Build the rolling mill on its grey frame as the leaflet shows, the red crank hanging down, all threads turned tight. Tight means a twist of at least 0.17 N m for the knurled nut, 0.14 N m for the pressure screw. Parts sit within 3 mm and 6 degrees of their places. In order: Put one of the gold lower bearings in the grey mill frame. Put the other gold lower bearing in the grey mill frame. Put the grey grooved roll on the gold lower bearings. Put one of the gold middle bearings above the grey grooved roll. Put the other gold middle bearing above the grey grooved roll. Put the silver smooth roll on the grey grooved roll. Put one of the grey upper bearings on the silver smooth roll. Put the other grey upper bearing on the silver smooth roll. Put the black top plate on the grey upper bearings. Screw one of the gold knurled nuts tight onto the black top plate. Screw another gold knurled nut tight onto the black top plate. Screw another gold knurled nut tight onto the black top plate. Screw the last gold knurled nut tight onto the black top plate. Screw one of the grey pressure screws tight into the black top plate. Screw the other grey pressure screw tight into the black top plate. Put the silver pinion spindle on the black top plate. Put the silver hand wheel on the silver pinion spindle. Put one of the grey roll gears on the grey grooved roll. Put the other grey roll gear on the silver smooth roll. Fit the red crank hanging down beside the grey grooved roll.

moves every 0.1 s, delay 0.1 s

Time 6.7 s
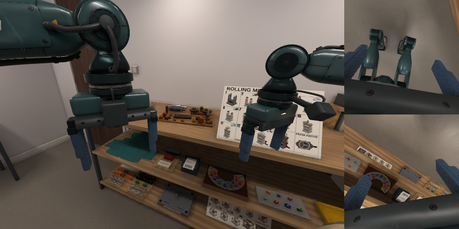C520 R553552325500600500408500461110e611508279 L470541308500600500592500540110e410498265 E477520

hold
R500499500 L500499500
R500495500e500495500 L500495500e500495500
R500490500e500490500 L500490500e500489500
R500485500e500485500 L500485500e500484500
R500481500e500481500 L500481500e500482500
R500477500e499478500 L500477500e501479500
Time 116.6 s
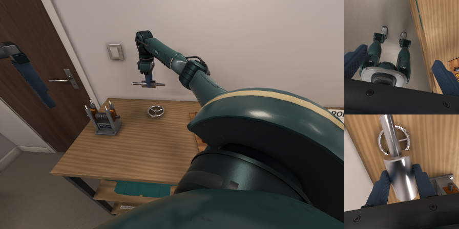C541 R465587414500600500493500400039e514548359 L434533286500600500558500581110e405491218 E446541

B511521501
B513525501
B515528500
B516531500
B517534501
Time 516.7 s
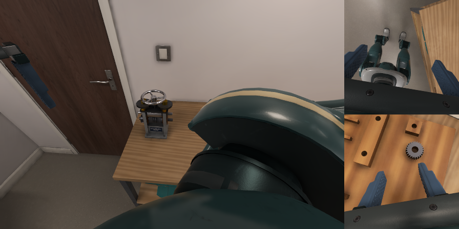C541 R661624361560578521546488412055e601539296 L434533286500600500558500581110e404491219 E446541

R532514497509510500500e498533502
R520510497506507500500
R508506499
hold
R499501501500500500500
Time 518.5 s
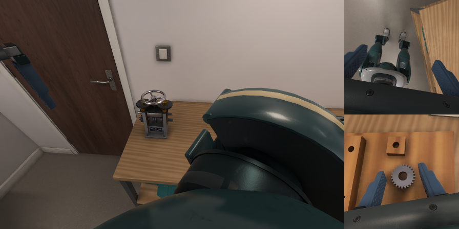C541 R674635360562576522533500405055e599554299 L434534286500600500558500581110e404491219 E446541

R500511500
R500507500
hold
hold
R500500500500500500468
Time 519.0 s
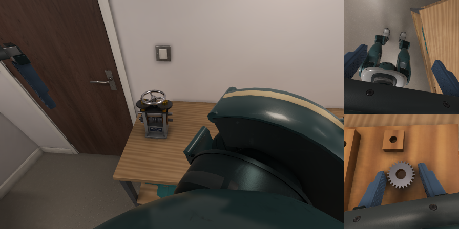C541 R674639360562576522533500406055e599557300 L434534286500600500558500581110e405491219 E446541

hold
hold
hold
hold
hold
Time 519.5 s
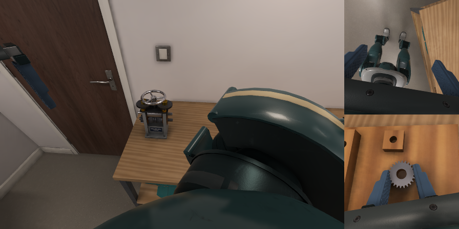C541 R674639360562576522533500406038e599557300 L434534286500600500558500581110e405491219 E446541

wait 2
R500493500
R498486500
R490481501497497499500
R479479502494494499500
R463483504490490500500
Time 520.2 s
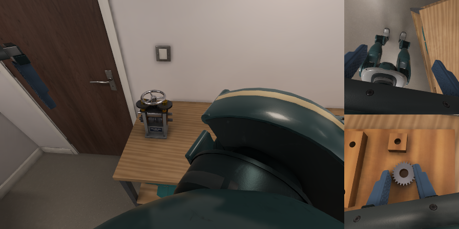C541 R669631361562576521537496407038e601547297 L434534286500600500558500581110e405491219 E446541

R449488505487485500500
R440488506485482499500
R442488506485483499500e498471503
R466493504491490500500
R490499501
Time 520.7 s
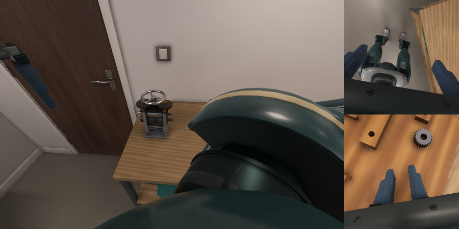C541 R643625363558580519559475423023e601532297 L434534286500600500558500581110e405491219 E446541

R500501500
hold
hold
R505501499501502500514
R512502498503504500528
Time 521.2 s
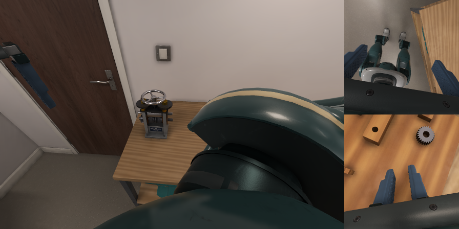C541 R644625363557580519559476423027e601532297 L434533286500600500558500581110e405491219 E446541

R520504498505507500500
R529505497507511500520
R537506496510514500500
R543507495512516500500
R541507495511515500500
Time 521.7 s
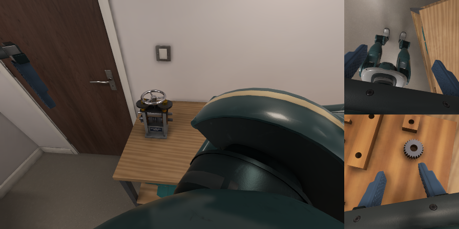C541 R661628361561577518540489409056e601541297 L434533286500600500558500581110e405491219 E446541

R535506495509513500500
R525503497507509500500
R517502498505506500500
R509501499
hold
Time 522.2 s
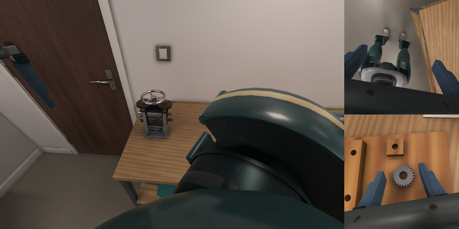C541 R673630359563575517526500403056e600549299 L434533286500600500558500581110e405491219 E446541

hold
hold
R500502500500501500500
R500505501
R499509501
R499512501
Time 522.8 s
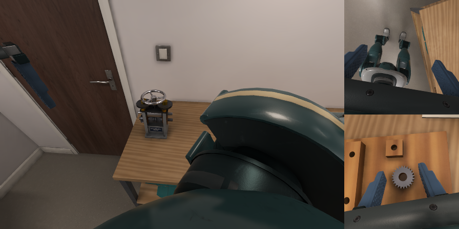C541 R673631360564575516525500403056e600551300 L434533286500600500558500581110e405491219 E446541

R500513501
R500513500500500499500
R500509500
R500506500e498509498
hold
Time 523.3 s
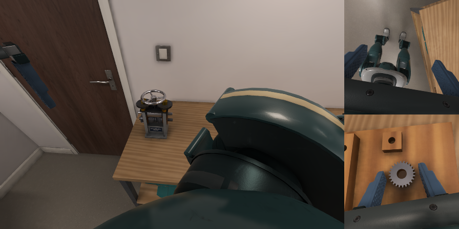C541 R673637360564575516525500403056e598556301 L434533286500600500558500581110e405491219 E446541

hold
hold
R500500500500500500467
hold
hold
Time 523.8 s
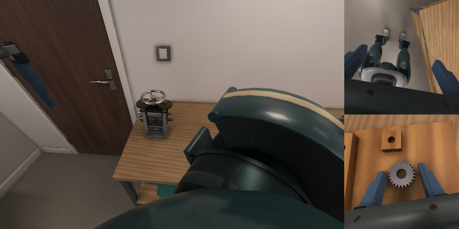C541 R673638360564575516525500403045e598557301 L434533286500600500558500581110e405491219 E446541

hold
hold
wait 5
R501500499
hold
hold
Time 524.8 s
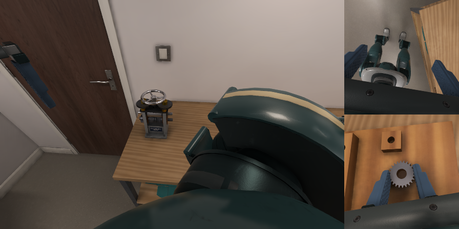C541 R673638360564575517525500403038e598557301 L434533286500600500558500581110e405491219 E446541

hold
R500494500
R498487501499499500500
R490481503497497500500
R479479507495494500500
R463483512490489500500
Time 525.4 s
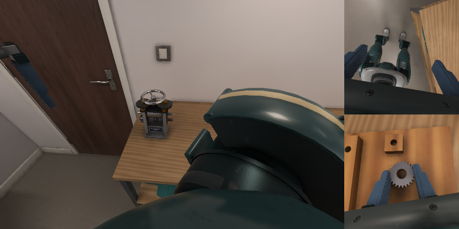C541 R670632361564575516528497404038e600548299 L434533286500600500558500581110e405491219 E446541

R450488516486485501500
R441490518484482501500e499474508 Le500500501
R437490518483480500500e497476510
R435486517483479500500
R435483516484479501500
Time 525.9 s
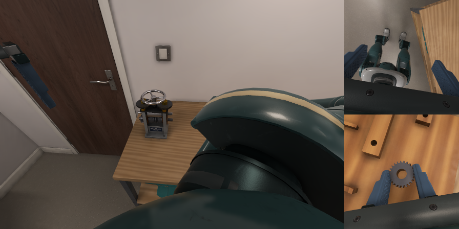C541 R641625369559580514556473422038e600534303 L434533286500600500558500581110e405491219 E446541

R435480516484480502500e493479515
R435480515484479501500e492484517
R434483514484478501500e492490518
R433487512484478501500e491494520
R432493511484478502500e489500525
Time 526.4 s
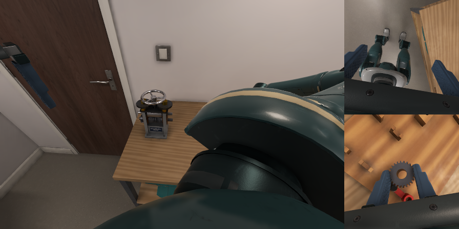C541 R606615377552584512580456460038e595526312 L434534286500600500558500581110e404492219 E446541

R431497509485477502500e487504528
R431499508486476502500e485508530
R431500507486476502500e483511531
R431500508486477502500e480514533
R431499507485477502500e477517534
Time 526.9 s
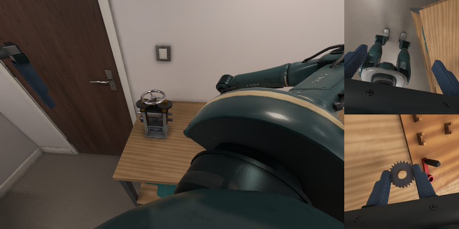C541 R568613381545589509588454512038e586530329 L434533286500600500558500581110e405491219 E446541

R433493506486477503500
R436485504488478503500
R440474501489479503500
R443465500490480503500
R447459499491481502500
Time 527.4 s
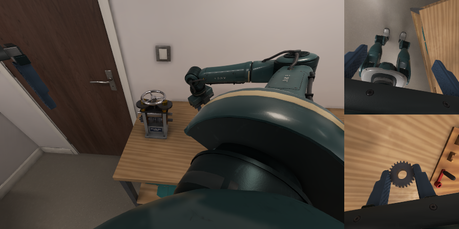C541 R533605383538592504575466557038e573538343 L434534286500600500558500581110e404492219 E446541

R451457499492482502500
R462466499494486502500
R474476499496491502500
R480481499497493501500
R480482499497493501500
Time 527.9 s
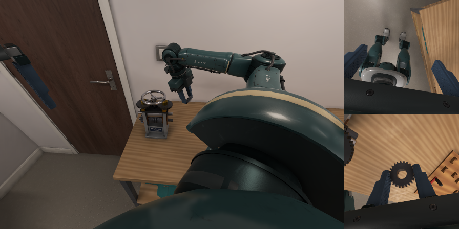C541 R512587383534594503558477578038e561540351 L434534286500600500558500581110e404492219 E446541

R479482499496492501500e483497508 Le501500500
R476482499496491501500e481489508 Le501500499
R474481499496491502500e479485508
R473480498496491502500e478483507
R469481497496489502500e475481507
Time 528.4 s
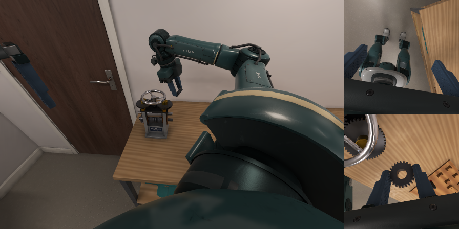C541 R499577382531595501545484588038e551535356 L434534286500600500558500581110e405491219 E446541

R455483496494484503500e465481508
R444487495493479503500e455482508
R444495494493480503500e455484505
R454502494494483503500e463488502
R471504496496489503500
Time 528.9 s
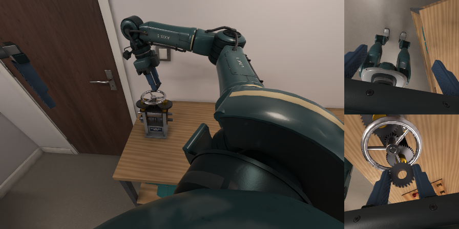C541 R474571379527596499516497599038e529525359 L434533286500600500558500581110e405491219 E446541

R485504498498494502500
R494503500
hold
hold
hold
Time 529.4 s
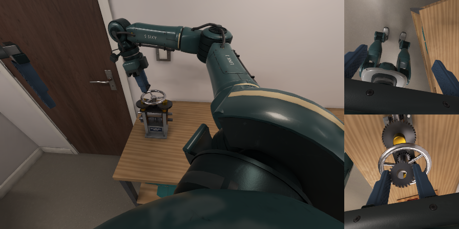C541 R468572379525597498507500600038e526525359 L434533286500600500558500581110e405491219 E446541

B501501500
B509505500
B522512500
B536520500
B544525501
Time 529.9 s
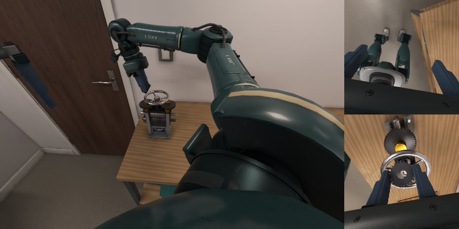C541 R467572379525597498507500600038e525525359 L434533286500600500558500581110e404491219 E446541

B545526501
B539522500
B528516500
B514508500
hold
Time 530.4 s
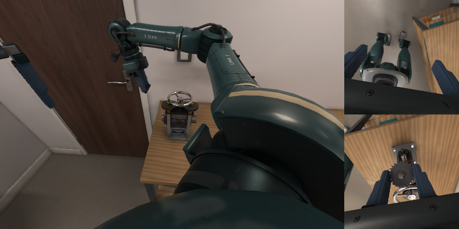C541 R468573379526597498507500600038e527525359 L434534286501600500558500581110e406491219 E446541

hold
hold
hold
hold
hold
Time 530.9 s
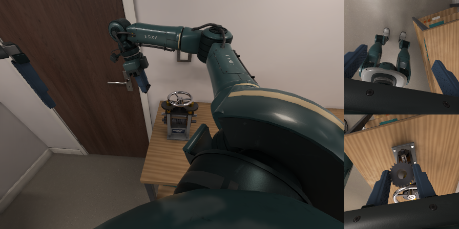C541 R468572379525597498507500600038e526525359 L434533286500600500558500581110e405491219 E446541

hold
R501505500500500498500
R501512500500500495500
R502521499499500490500
R504528499499500486500e478500499
